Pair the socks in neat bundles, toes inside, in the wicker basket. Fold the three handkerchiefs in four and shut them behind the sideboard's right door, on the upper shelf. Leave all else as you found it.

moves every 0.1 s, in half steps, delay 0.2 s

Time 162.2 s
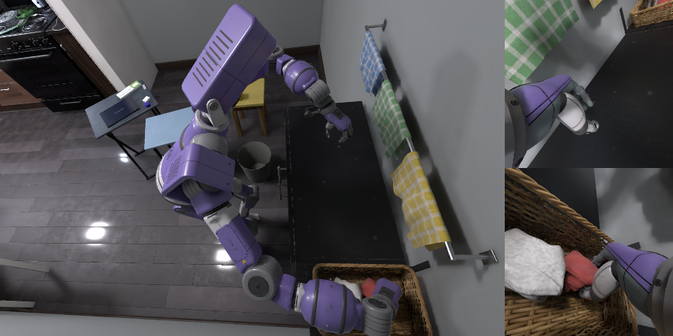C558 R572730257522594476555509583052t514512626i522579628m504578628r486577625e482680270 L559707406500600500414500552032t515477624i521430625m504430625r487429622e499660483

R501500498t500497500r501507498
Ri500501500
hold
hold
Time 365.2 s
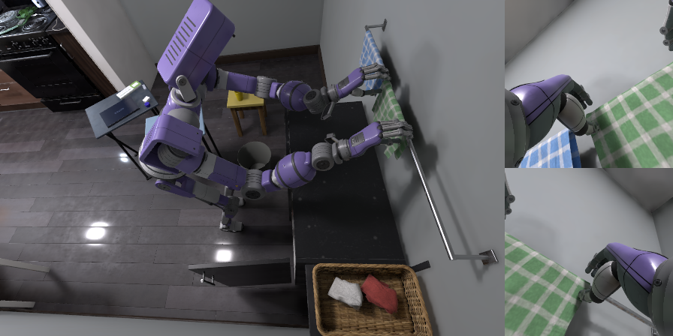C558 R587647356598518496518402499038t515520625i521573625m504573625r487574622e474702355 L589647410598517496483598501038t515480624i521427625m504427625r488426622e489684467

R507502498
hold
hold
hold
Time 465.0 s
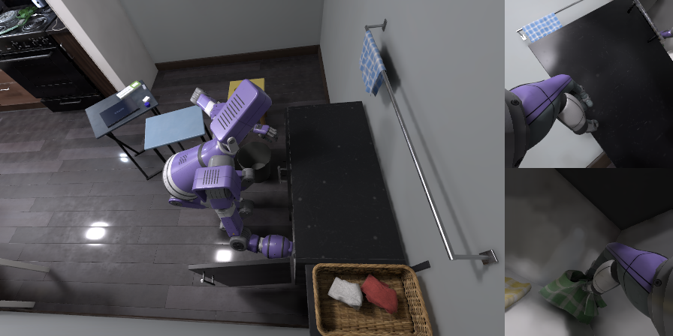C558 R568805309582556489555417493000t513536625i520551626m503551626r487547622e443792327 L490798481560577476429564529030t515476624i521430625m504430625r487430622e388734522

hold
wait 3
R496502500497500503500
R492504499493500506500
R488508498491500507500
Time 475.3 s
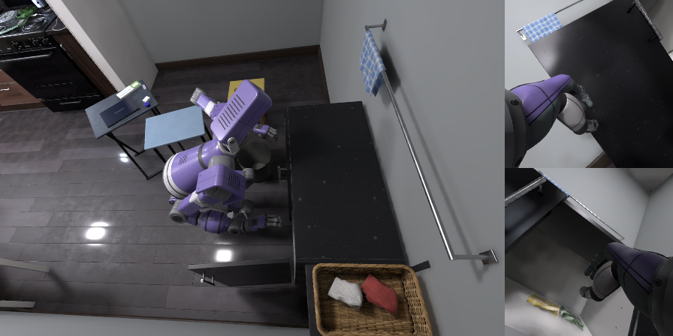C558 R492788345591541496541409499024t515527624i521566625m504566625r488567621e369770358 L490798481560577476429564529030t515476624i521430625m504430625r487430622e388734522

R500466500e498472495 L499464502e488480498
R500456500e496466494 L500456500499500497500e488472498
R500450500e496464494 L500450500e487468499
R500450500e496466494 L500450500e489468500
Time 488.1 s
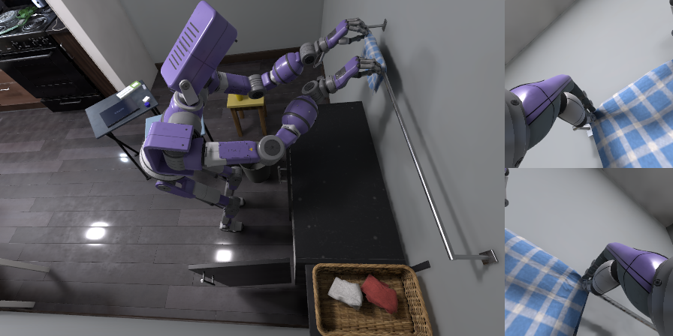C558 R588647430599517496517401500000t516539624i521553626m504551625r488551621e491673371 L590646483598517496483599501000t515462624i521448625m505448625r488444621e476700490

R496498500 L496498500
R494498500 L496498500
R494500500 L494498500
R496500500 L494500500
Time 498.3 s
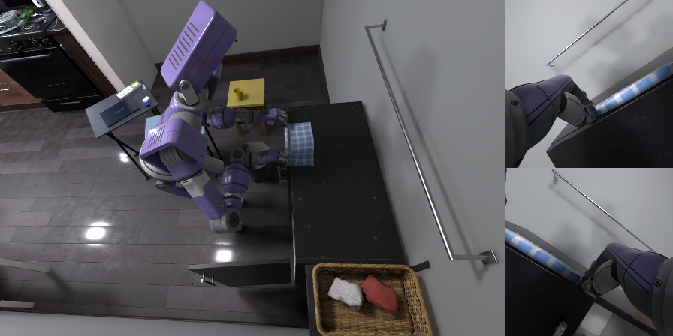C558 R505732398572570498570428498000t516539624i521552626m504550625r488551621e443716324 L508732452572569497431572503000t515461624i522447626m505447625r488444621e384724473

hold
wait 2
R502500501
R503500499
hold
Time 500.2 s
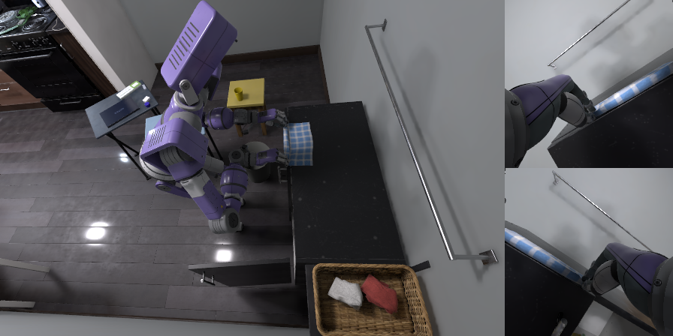C558 R504733398572570498570428498000t516539624i521552626m504550625r488551621e442717324 L506733453572570497430572503000t515461624i522447626m505447625r488444621e382723473

L497500501
R500502500
hold
hold
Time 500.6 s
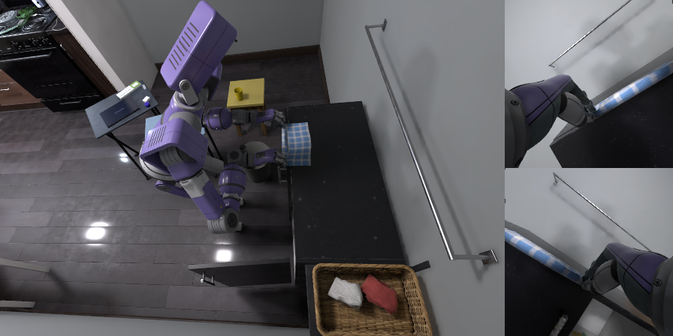C558 R503733398572570498570428498000t516539624i521552626m504550625r488551621e441717324 L505733453572570497430572502000t515461624i522447626m505447625r488444621e381722472

hold
Rt501516494i499488495m500497498 Lt502484494i499509496m500505498r500499500
Rt500504498i500499499m499506500r499508501 Lt501494497i499500498m499497499r499494501
Rt500488500i500516500m499517500r499519501 Lt501510500i499486500m499486500r499489501
Rt500479500i500524500m500521500r500523501 Lt500519501i499482500m500480500r500484501
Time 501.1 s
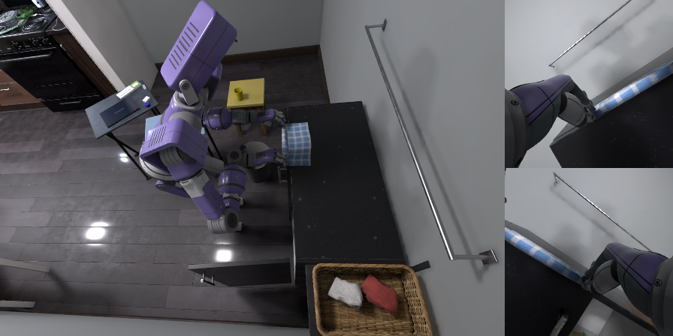C558 R503733398572570498570428498000t515538624i521552626m504554625r487556621e441717324 L505733453572570497430572503000t515460623i521446625m504445625r488440621e381722472

Rt500479500i500522499 Lt500520501i500482500r500489500
Rt500488500i500513498m500512500r500510500 Li500490500m500491500r500492500
Ri500505499 Lr500497500
Ri500502500 Lt500501500
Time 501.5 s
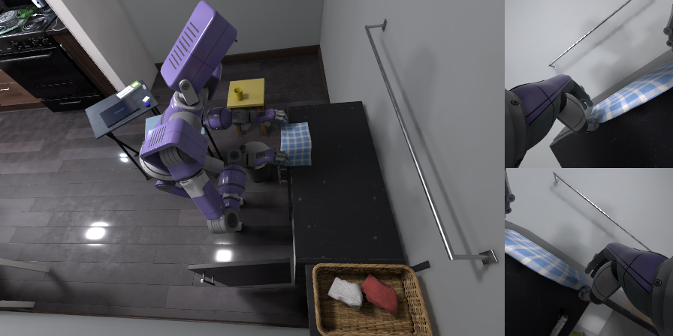C558 R503733398572570498570428498044t515517624i521576625m504575625r487577622e441717324 L505733453572570497430572503039t515480624i521426625m504426625r487426622e381722472

hold
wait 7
R487496495501496498500 L498498516496500500500
R475494492500490496500 L496496533491500501500
R467494498501486492500 L495494545489500500500
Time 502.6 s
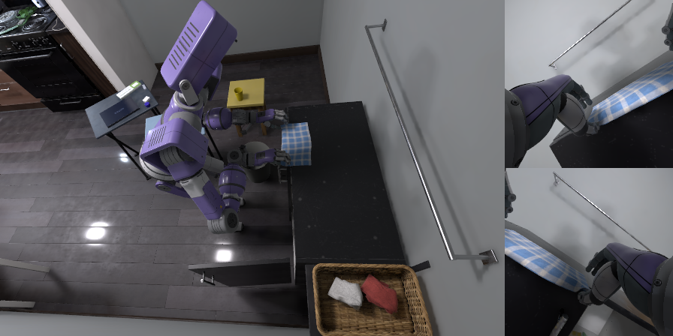C558 R502733398572569499569428499046t515516624i521577625m504577625r487578622e440717323 L505733454572570496430572502040t515481624i521426625m504425625r488425622e381722474

R466494504502482490500e487484473 L499492553487500501500
R472496517500482489500e495490485 L507490548480502507500
R482498530501482487500e500498500 L516490541476504512500
R490498541502484488500e506506513 L522488537475504514500
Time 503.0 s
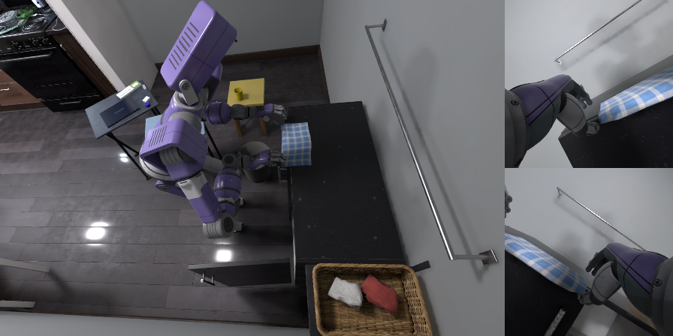C558 R496731398576565507565424505046t515516624i521577625m504577625r487578622e437714318 L504731463571570489430571495040t515481624i521426625m504425625r488425622e381718486

R495498547502484488500e510510519 L521486534475504516500
R496500550502484488500e514512520 L520486531474504518500
R496502548502484488500 L521488529474504518500
R497502546502490490500 L519488529475504516500
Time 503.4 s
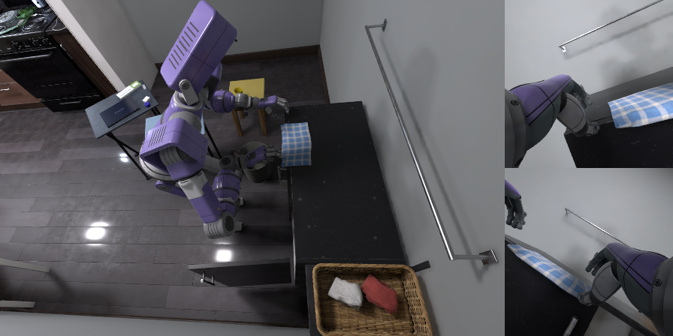C558 R493731408580557517556418512046t515516624i521577625m504577625r487578622e439716321 L508729470563573473422561485040t515481624i521426625m504425625r488425622e389713504

R498502544501496492500 L518488526475506514500
R498502544501498492500 L517490522477510515500
R499504542503498493500 L518490520480514514500
R499506542502498494500e511514539 L519492518483520511500
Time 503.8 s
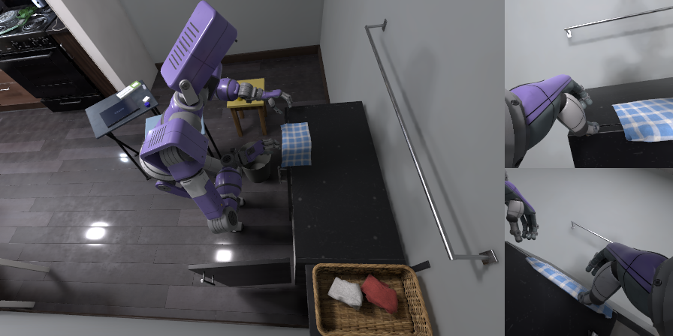C558 R493731418583551523549414514046t515516624i521577625m504577625r487578622e440720329 L511726475552573456415548478040t515481624i521426625m504425625r488425622e397702519

R500506543502498494500e513514539 L519492516484524509500
R502506544503498493500e510514540 L523492513484524509500
R500508543503498493500 L524494511484524509500
R500506532502498494500 L519494505488520508500
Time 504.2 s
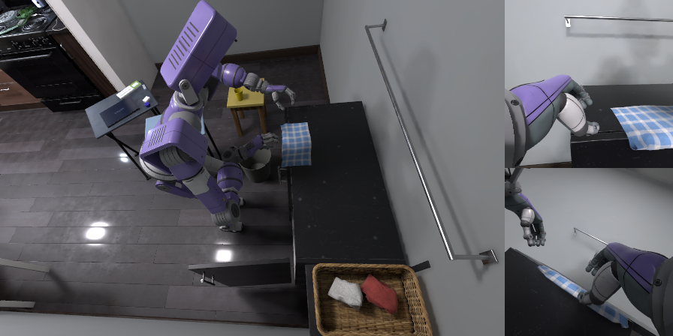C558 R492732428585546525544411513046t515516624i521577625m504577625r487578622e442724338 L515724478538569439409538486040t515481624i521426625m504425625r488425622e411679535

R501506524 L516496504492514505500
R501506520499498497500 L512494507493510502500e532476500
R501504520500498496500 L512494507495510502500e516496498
R501506524501498496500 L513496505492514505500
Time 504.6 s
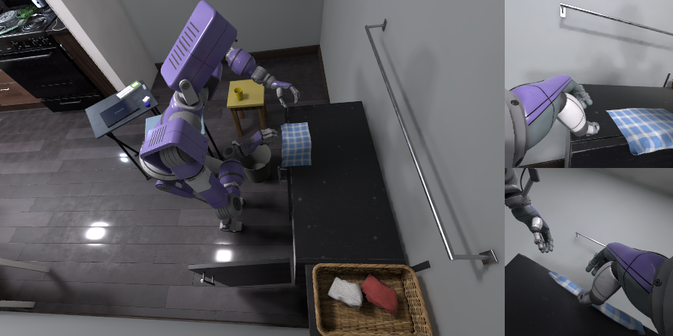C558 R493733434587543526541410512046t515516624i521577625m504577625r487578622e443725344 L519723479526565429406533495040t515481624i521426625m504425625r488425622e425664538

R503508531501498496500 L520496504489518506500
R504510538502498494500 L523496500486522509500
R506512541503500493500 L526498499486524509500
R506514541503500493500e509502544 L526498499486524509500
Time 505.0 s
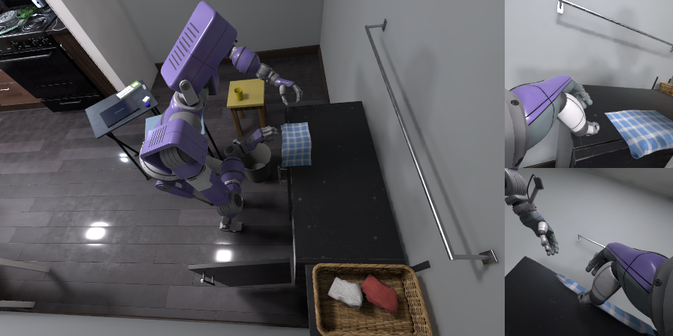C558 R493735441588539528537408512046t515516624i521577625m504577625r487578622e443727350 L522722480513559420404529506040t515481624i521426625m504425625r488425622e429669537

R506512534501498496500 L522498498488520508500
R505508526501498496500 L517496496492514505500
R502504511 L507498498497506503500
hold
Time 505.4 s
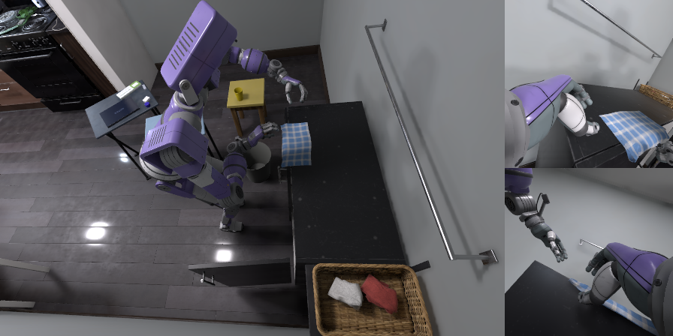C558 R494737449589534529533406510046t515516624i521577625m504577625r487578622e444727358 L526721480497552415405524518040t515481624i521426625m504425625r488425622e437678534

L500498500
hold
hold
R506500502 L500500500
R510500506
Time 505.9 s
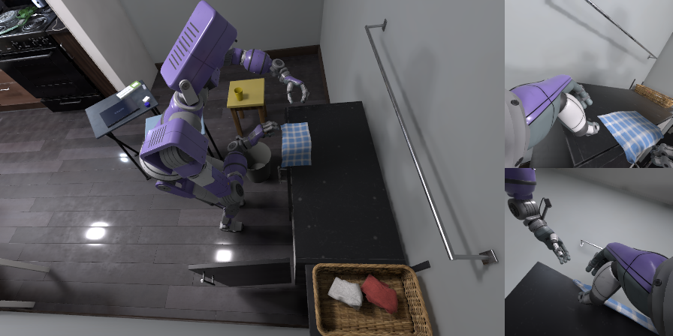C558 R494737449589534529533406510046t515516624i521577625m504577625r487578622e444728359 L526721480497552415405524518040t515481624i521426625m504425625r488425622e437678533

R516500508500502500500
R520500510500504500500
R522500511
R522500511500502500500
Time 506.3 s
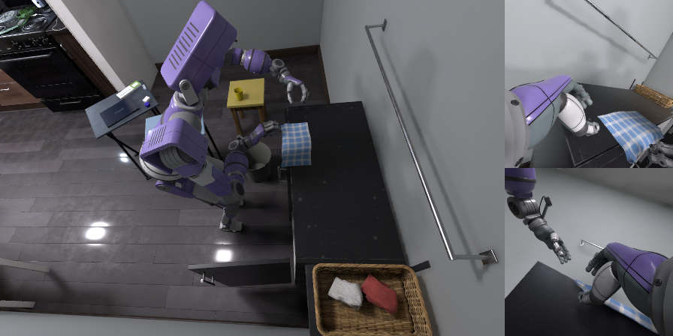C558 R497737451590534528533406510046t515516624i521577625m504577625r487578622e445727361 L526721480497552415405524518040t515481624i521426625m504425625r488425622e437678533

R523502507
R523500507
R523498507
R524498505
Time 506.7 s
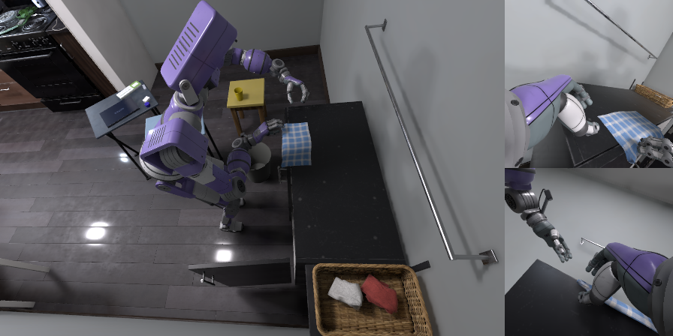C558 R502737453590534527533406509046t515516624i521577625m504577625r487578622e447727364 L526721480497552415405524518040t515481624i521426625m504425625r488425622e437678533

R520496504
R514490501
R506482500
R503478499
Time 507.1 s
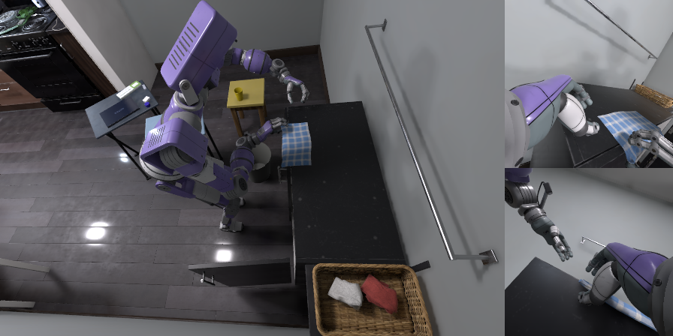C558 R507736454590534527533406509046t515516624i521577625m504577625r487578622e449726365 L526721480497552415405524518040t515481624i521426625m504425625r488425622e437678533

R501482498
R500486500
hold
hold
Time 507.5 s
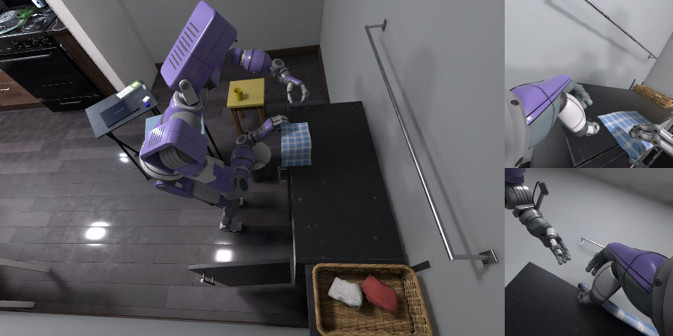C558 R507733454590534527533406509046t515516624i521577625m504577625r487578622e449726364 L526721480497552415405524518040t515481624i521426625m504425625r488425622e437678533

R500500500
hold
Rt500503500i500497500m500498500r500497500
Rt500505500i500495500m500496500r500494500
Rt500505500i500495500m500496500
Rt500504500i500495500m500496500r500494499
